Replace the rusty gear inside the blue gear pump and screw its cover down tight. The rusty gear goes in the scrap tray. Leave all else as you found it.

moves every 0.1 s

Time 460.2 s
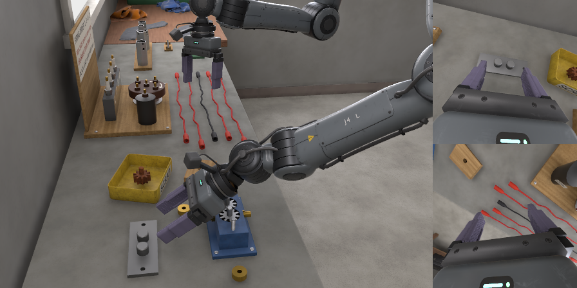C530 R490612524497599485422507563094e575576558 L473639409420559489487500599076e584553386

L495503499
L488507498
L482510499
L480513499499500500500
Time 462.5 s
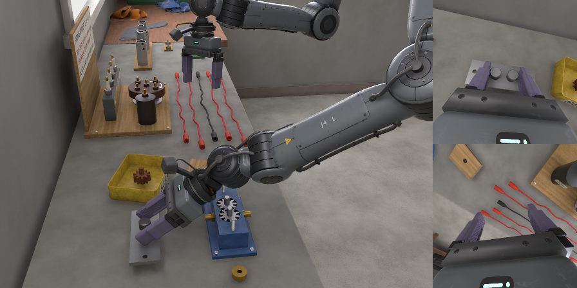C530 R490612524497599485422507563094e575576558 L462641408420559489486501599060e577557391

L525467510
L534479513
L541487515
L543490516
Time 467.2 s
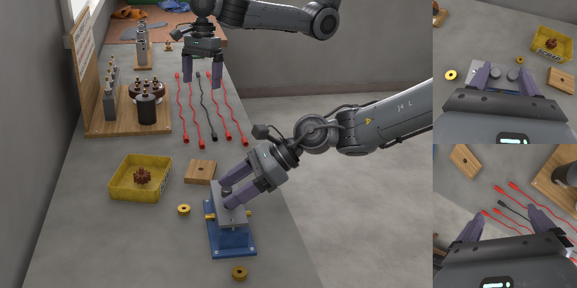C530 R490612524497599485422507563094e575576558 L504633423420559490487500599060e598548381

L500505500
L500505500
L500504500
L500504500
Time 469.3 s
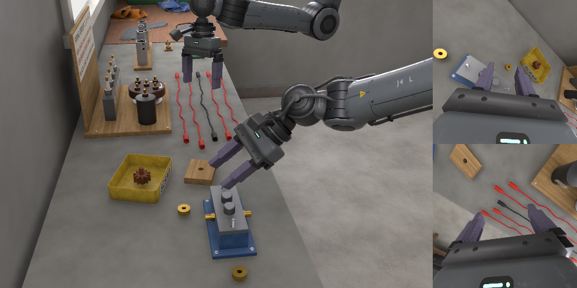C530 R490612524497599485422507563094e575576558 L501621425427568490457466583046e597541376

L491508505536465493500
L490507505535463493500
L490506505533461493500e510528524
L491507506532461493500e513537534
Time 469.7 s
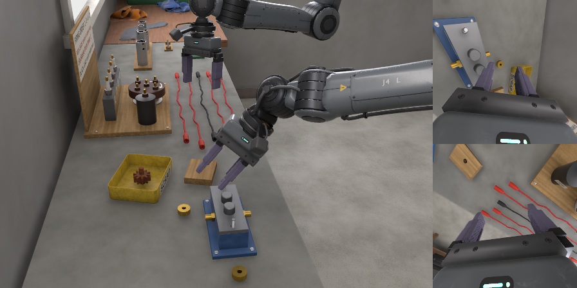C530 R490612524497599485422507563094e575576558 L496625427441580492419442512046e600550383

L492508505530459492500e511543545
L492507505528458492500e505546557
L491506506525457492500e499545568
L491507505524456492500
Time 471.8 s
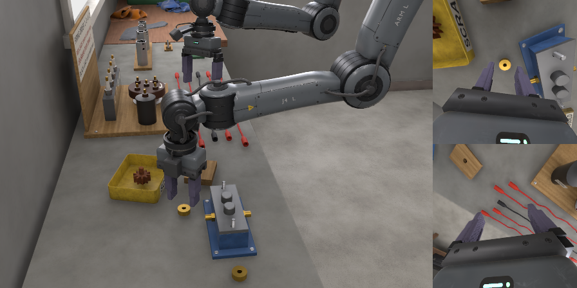C530 R490612524497599485422507563094e575576558 L482645435500600500590500456046e571577445

L500505500
L500510500
L500514500
L500516500
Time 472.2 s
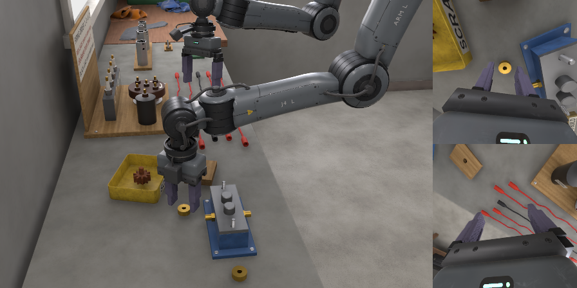C530 R490612524497599485422507563094e575576558 L482650435500600500590500456046e570577446

L500515500
L500511500
L500506500
hold
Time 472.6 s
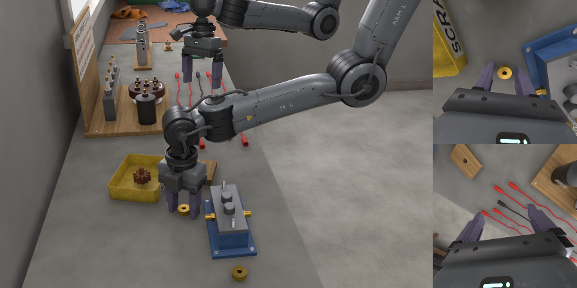C530 R490612524497599485422507563094e575576558 L482654435500600500590500456046e569577446

hold
L499500500499500500475
hold
hold
hold
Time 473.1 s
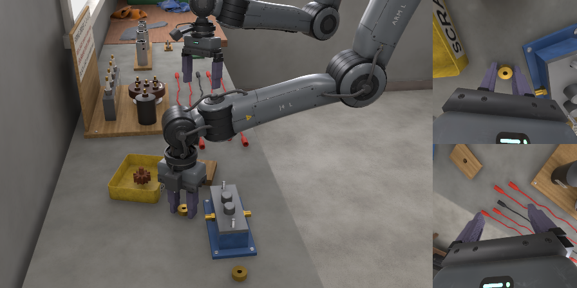C530 R490612524497599485422507563094e575576558 L482654435500600500590500456029e569576445

hold
hold
hold
L500500500500500500490
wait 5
L500492500
L501483500501499500500
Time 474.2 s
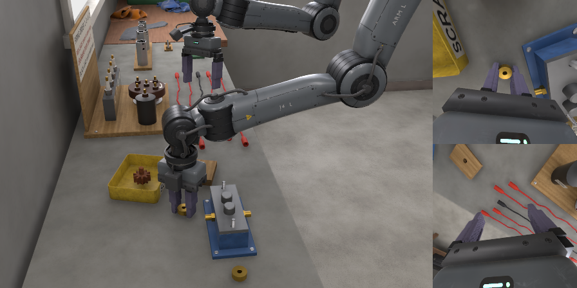C530 R490612524497599485422507563094e575576558 L482652435500600500590500456028e569577445

L502471500500493500500
L505464501500486500500
L509469502500476500500
L512479503500466500500
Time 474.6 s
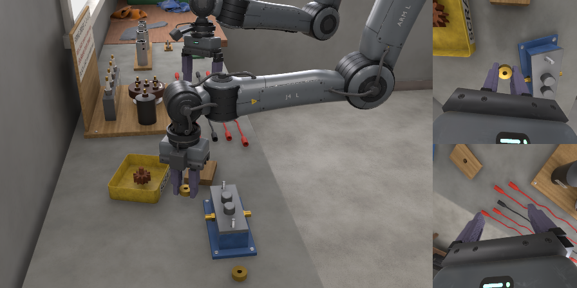C530 R490612524497599485422507563094e575576558 L484639435500600500597500477028e574578446

L514487503500459499500
L515492503500456500500
L516494503500454500500
L516494503500454500500
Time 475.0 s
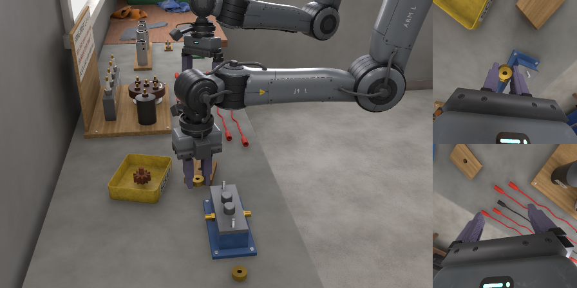C530 R490612524497599485422507563094e575576558 L491634437500600500591500542028e579579444

L515494503500454499500
L515494502500454499500
L516494503500454500500e510500488
L516494503500455500500e510500487
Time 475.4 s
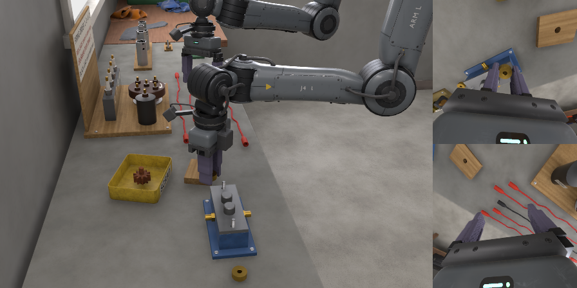C530 R490612524497599485422507563094e575576558 L498632438500600500541500591028e583579439

L515495503500458499500
L513496502500462499500
L509499501500471500500
L506503501500481500500
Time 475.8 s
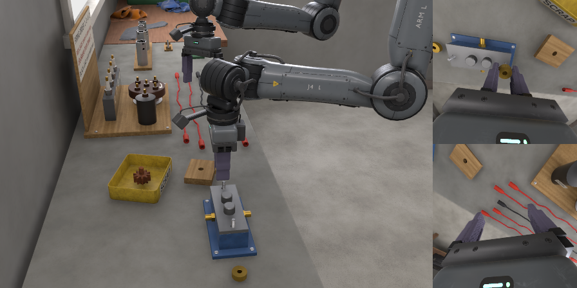C530 R490612524497599485422507563094e575576558 L504630439500600500486500599028e586578433

L503508501500491500500
L501511500500497500500
L500508500
hold
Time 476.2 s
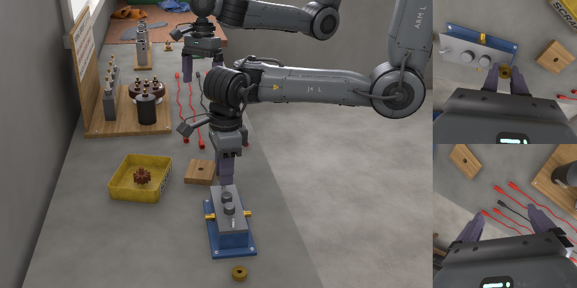C530 R490612524497599485422507563094e575576558 L505634440500600500478500597028e586579437

hold
hold
hold
L500501500
L500503500
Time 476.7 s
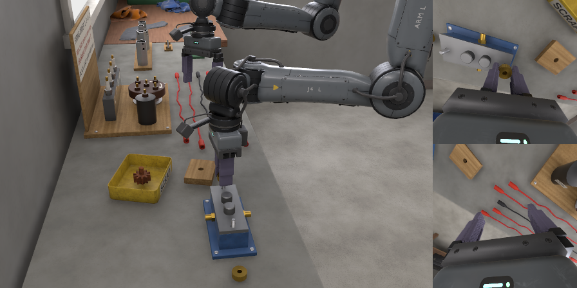C530 R490612524497599485422507563094e575576558 L504634439500600500478500598028e586579437

L501505500
L501505500
L500504501
L499504500
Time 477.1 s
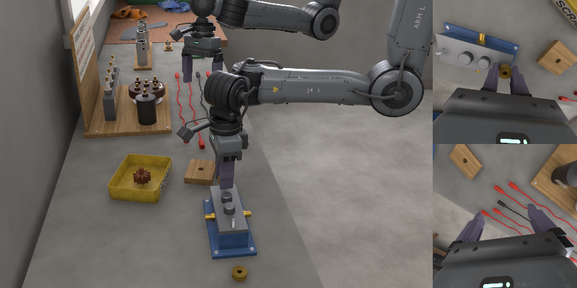C530 R490612524497599485422507563094e575576558 L505636439500600500478500598028e586579440

L500505500
L500505500
L500504500
L500500500
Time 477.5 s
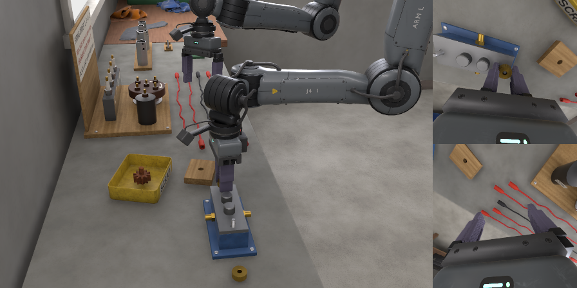C530 R490612524497599485422507563094e575576558 L505638439500600500478500598028e586579442

hold
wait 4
L500500500500502500500
L500500500500512500500
L500500500500525500500
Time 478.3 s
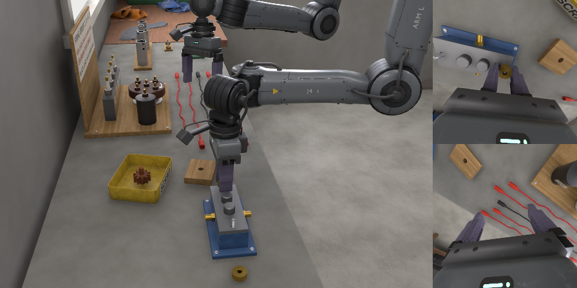C530 R490612524497599485422507563094e575576558 L505638439500600500486500599028e587579442

L500500500500539500500
L500500500500549500500
L500500500500553500500
L500500500500555500500
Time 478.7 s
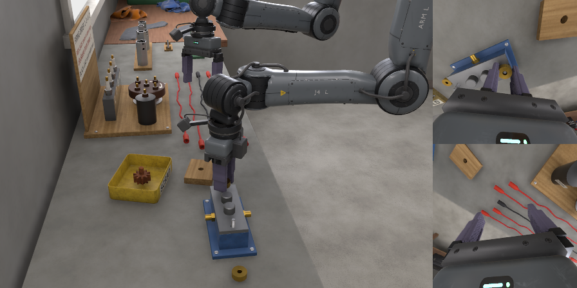C530 R490612524497599485422507563094e575576558 L505638439500600500553500585028e590580444

L500500500500554500500
L500500500500554500500
L500500500500555500500
L500500500500555500500
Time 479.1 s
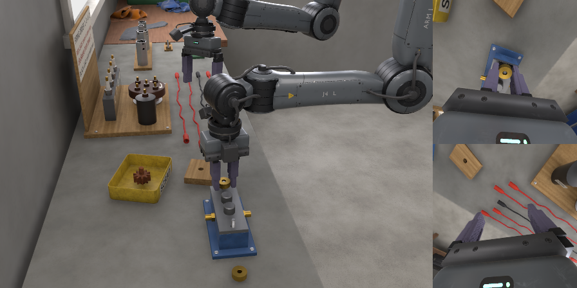C530 R490612524497599485422507563094e575576558 L505638439500600500598500518028e594580445

L500500500500554500500
L500500500500554500500
L500500500500554500500
L500500500500554500500
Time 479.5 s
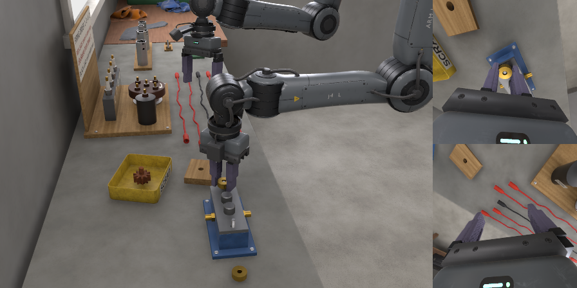C530 R490612524497599485422507563094e575576558 L505638439500600500579500439028e595580447

L500500500500554500500
L500500500500554500500
L500500500500554500500
L500500500500554500500
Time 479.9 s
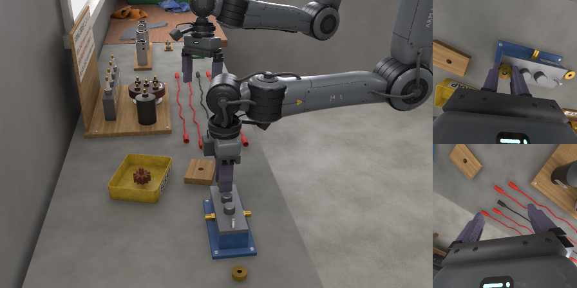C530 R490612524497599485422507563094e575576558 L505638439500600500508500400028e594580449

L500500500500555500500
L500500500500555500500
L500500500500554500500
L500500500500554500500
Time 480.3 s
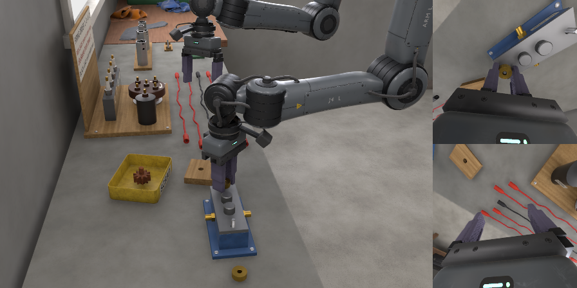C530 R490612524497599485422507563094e575576558 L505638439500600500431500428028e591580450

L500500500500554500500e485499503
L500500500500555500500
L500500500500555500500
L500500500500554500500e491499501
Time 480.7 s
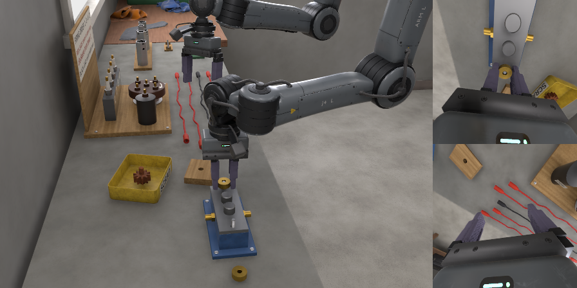C530 R490612524497599485422507563094e575576558 L505638439500600500400500493028e585579451

L500500500500554500500e496500501
L500500500500554500500e499500501
L500500500500554500500e500500500
L500500500500555500500e501500500
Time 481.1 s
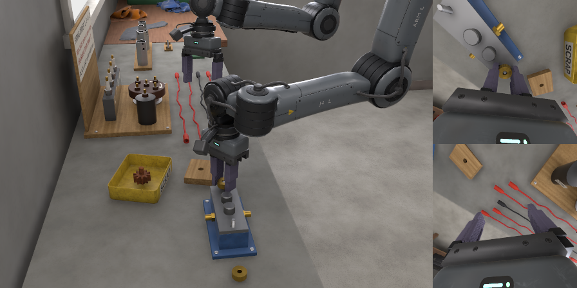C530 R490612524497599485422507563094e575576558 L505638439500600500435500576028e584579451

L500500500500555500500e500500500
L500500500500552500510e500500500
L500500500500535500507
L500500500500516500500
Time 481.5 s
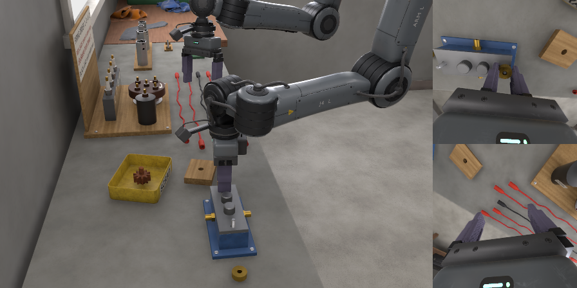C530 R490612524497599485422507563094e575576558 L505638439500600500500500600028e584579451

L500500500500506500500
hold
hold
hold
hold
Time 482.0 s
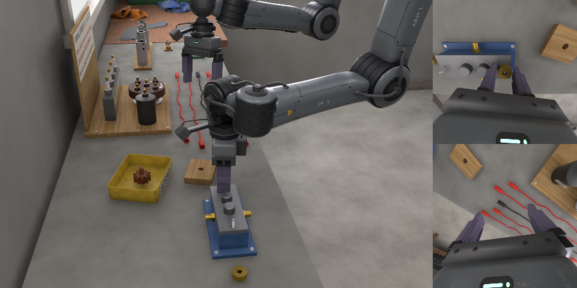C530 R490612524497599485422507563094e575576558 L505638439500600500506500600035e583579451

L500500500499487500500
L500500500499473500500
L500500500500461500500
L500500500500451500500
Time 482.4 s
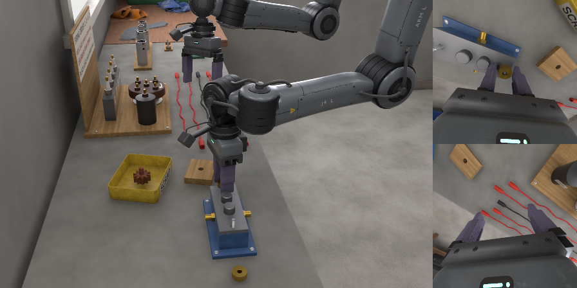C530 R490612524497599485422507563094e575576558 L504638439500600500460500592035e586579450

L500500500500446500500
L500500500500446501500
L500500500500446501500
L500500500500445500500
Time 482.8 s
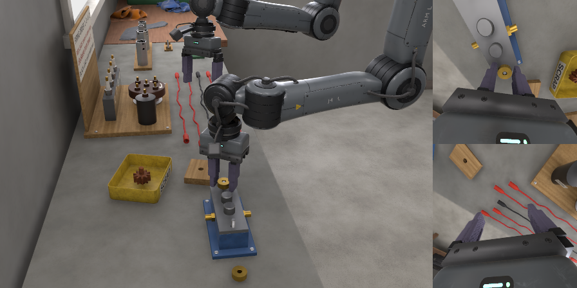C530 R490612524497599485422507563094e575576558 L505638439500600500405500531035e591580450

L500500500500446500500
L500499500499446500500
L501500500499446500500
L500500500500446500500
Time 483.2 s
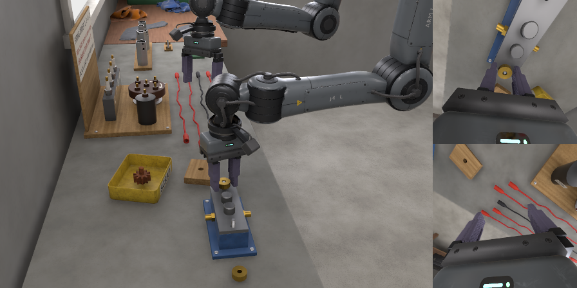C530 R490612524497599485422507563094e575576558 L505638439500600500413500451035e594580448

L500500500500446500500
L500500500500446500500
L500500500500445501500
L500500500499446500500
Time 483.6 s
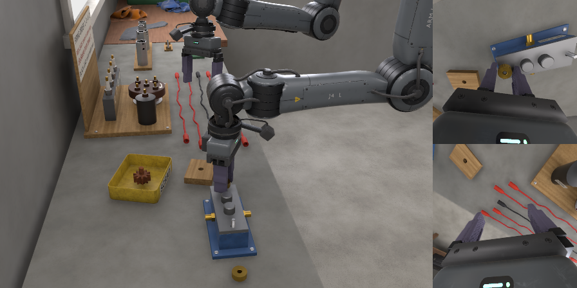C530 R490612524497599485422507563094e575576558 L505638439500600500479500402035e595580447

L500500500500446500500
L499500500500445500500
L500500500500446500500
L500500500500446500500
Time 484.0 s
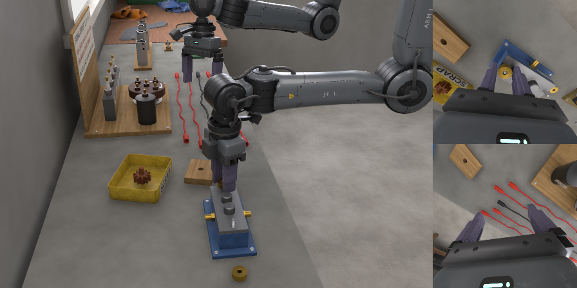C530 R490612524497599485422507563094e575576558 L504638439500600500549500413035e593580445

L500500500500446500500
L500500500499446500500
L500500500499446500500
L500500500500446500500
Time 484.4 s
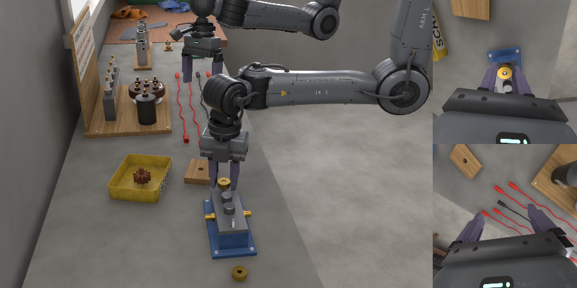C530 R490612524497599485422507563094e575576558 L505638439500600499599500489035e590580443

L500500500500446500500e485499496
L500500500500446500500
L499500500500446500500e490500497
L500500500500445500500e496500497
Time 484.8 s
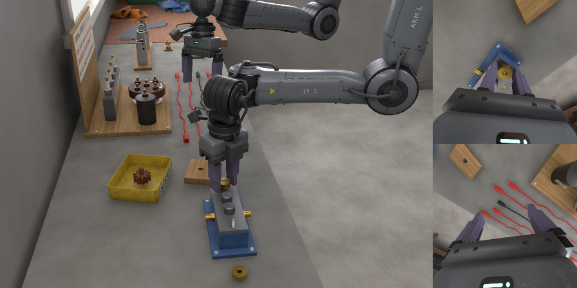C530 R490612524497599485422507563094e575576558 L504638439500600500575500566035e585579442

L501500499499445500500e499500498
L500500499499446500500e500499499
L500500500500446500500e501500500
L500500500500448501487e500501500
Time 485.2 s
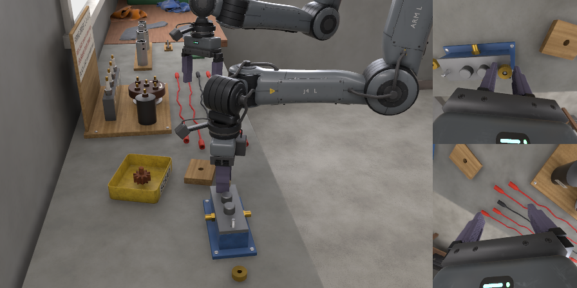C530 R490612524497599485422507563094e575576558 L505638439500600500512500599035e585579441

L500500500500465500500
L500500500500484500500
L499499500500494500500e502500501
hold
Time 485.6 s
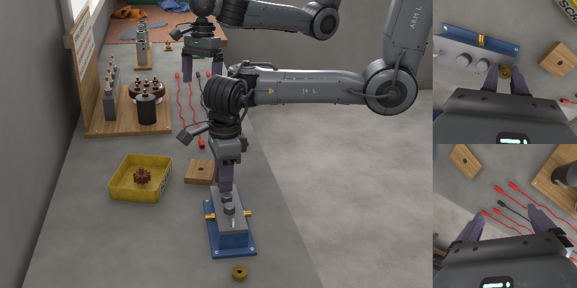C530 R490612524497599485422507563094e575576558 L504638439500600500477500597028e584579441

hold
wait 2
L501500500500501500490
hold
L501500500500500500500
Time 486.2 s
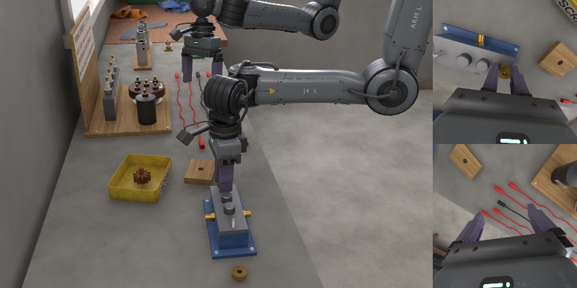C530 R490612524497599485422507563094e575576558 L504638439500600500478500598028e585579442

hold
L500500500500506500500
L500500500500518500500
L501500500500532500500
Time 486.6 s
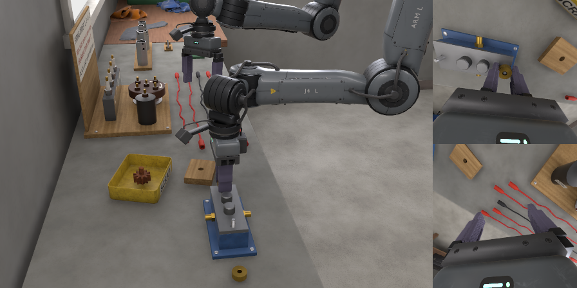C530 R490612524497599485422507563094e575576558 L504638439500600500490500600028e586579442

L501500500500545500500
L501500500500553500500
L501500500500555499500
L500500500500555499500
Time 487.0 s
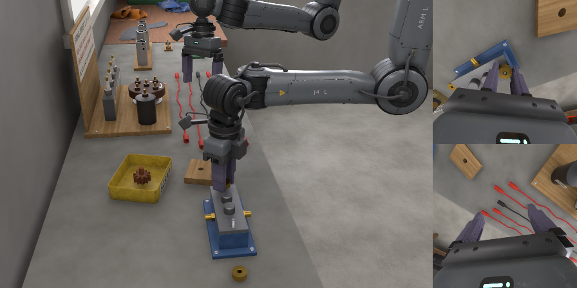C530 R490612524497599485422507563094e575576558 L504638439500600500561500579028e590580443

L500500500500555500500
L500500499500555500500
L500500499500554499500
L500500499500554499500
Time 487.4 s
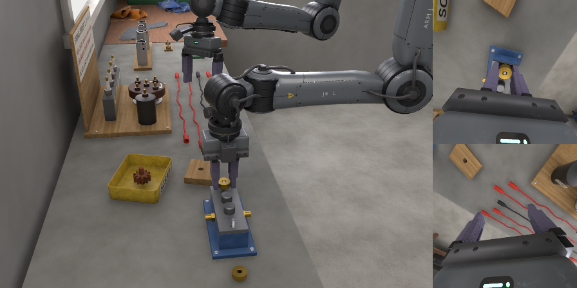C530 R490612524497599485422507563094e575576558 L505638439500600500600500508028e594580445

L500500499500555499500
L500500499500555499500
L500500499500554499500
L500500499499554499500
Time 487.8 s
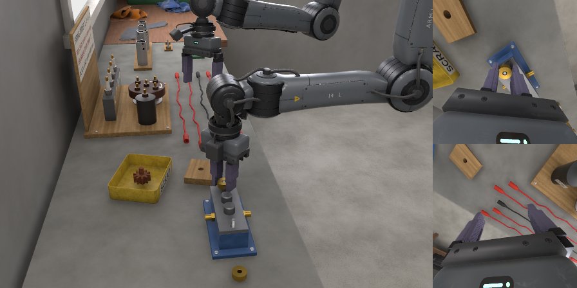C530 R490612524497599485422507563094e575576558 L505638439500600500572500431028e595580447

L499500499499554500500
L499500500499554500500
L499500500499555500500
L499500500499555500500
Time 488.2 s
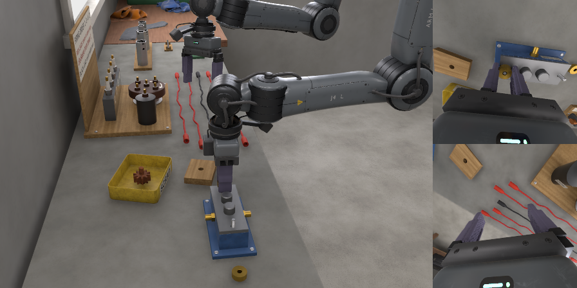C530 R490612524497599485422507563094e575576558 L505638439500600500497500400028e594580449

L499500500499554500500
L499500500499554500500
L499500500499555500500
L499500500499555500500
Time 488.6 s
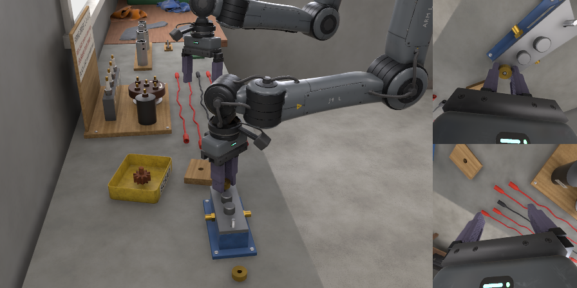C530 R490612524497599485422507563094e575576558 L505638439500600500424500435028e591580450

L499500500500554500500
L500500500500554500500
L500500501499554500500
L500500501500554500500
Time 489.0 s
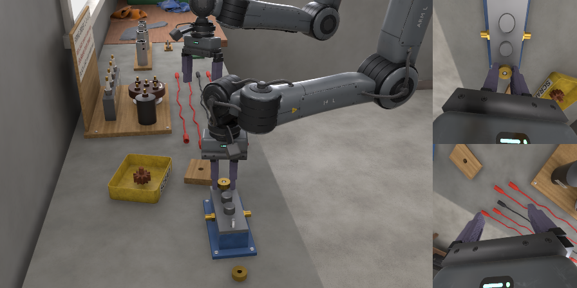C530 R490612524497599485422507563094e575576558 L505638439500600500401500513028e586579450

L500500501500555500500e491499500
L500500501500555500500e496500500
L500500500500554500500e500500501
L500500500500554500500e501500500
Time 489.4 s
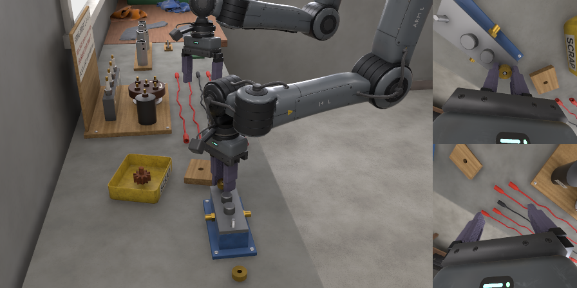C530 R490612524497599485422507563094e575576558 L504638439500600500443500582028e584579450

L500500500500555499500e500500500
L501500500500544499510
L501500500500524500507
L501500500500510500500
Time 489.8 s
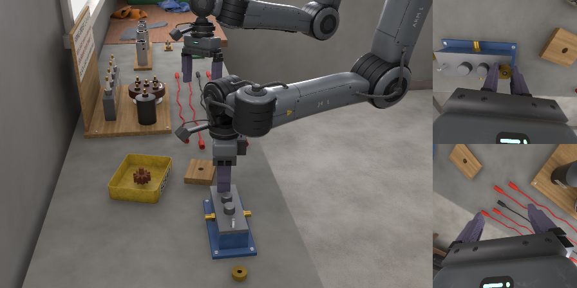C530 R490612524497599485422507563094e575576558 L504638439500600500502500600028e583579450

hold
hold
hold
L499500500
